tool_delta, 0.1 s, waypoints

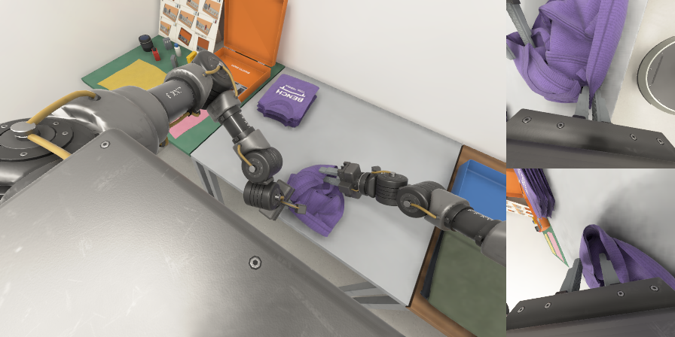R 246 665 376, -61 57 54, 42 82 -39, 32. L 111 690 280, 42 88 23, -54 45 -71, 8. Base. Camera 717, 0 86 52, 100 0 0

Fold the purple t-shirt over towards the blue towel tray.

R500500504500501501500 L500499500500500500492 B499500500
